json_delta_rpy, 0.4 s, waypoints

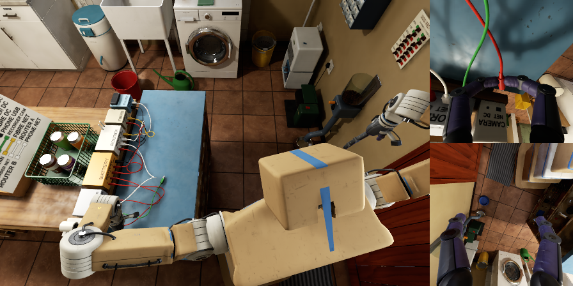R 227 -439 266, 0 0 -100, 0 100 0, 126, tips 0 -74 146, 0 74 147. L 194 625 46, -3 22 -97, -99 -11 1, 6, tips 0 12 129, 0 -11 129. Base. Camera -54 227 1077, 47 -9 -88, -24 -97 -3

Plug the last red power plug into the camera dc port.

{"right": {"position": {"x": 0.2, "y": -0.5, "z": -0.1}, "rotation": {"roll": 0.0, "pitch": -0.1, "yaw": 0.0}}, "left": {"position": {"x": 9.9, "y": 46.7, "z": -2.3}, "rotation": {"roll": -2.4, "pitch": -0.4, "yaw": -23.1}, "grip": 0.00, "thumb": {"thumb_x": 0.0, "thumb_y": -13.8, "thumb_z": -8.2}, "index": {"index_x": 0.0, "index_y": 20.6, "index_z": -13.6}}, "base": {"forward": 0.6, "left": 0.2, "turn_left": 0.0}}
